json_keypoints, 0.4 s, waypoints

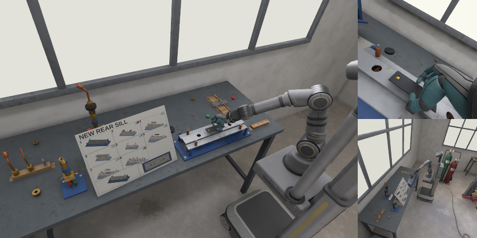R 423 296 89, 1 31 -95, 100 -2 0, 18, tips 13 16 92, 15 55 92, 5 38 53. Base. Camera -245 948 960, 63 -39 -67, -47 -88 7
{"arm": {"points": [421.7, 258.1, 202.6, 403.6, 295.9, 88.5, 441.9, 295.1, 88.6], "thumb": [13.4, 15.5, 91.8], "index": [14.6, 55.0, 92.5], "middle": [5.2, 38.0, 52.7]}, "base": [0.0, 0.0, 0.000]}

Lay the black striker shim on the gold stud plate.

{"arm": {"points": [422.0, 257.7, 193.8, 411.4, 295.4, 79.8, 434.7, 294.9, 79.8], "thumb": [13.4, 18.4, 89.5], "index": [15.6, 48.2, 89.8], "middle": [5.2, 38.0, 52.6]}, "base": [0.1, 0.0, 0.000]}
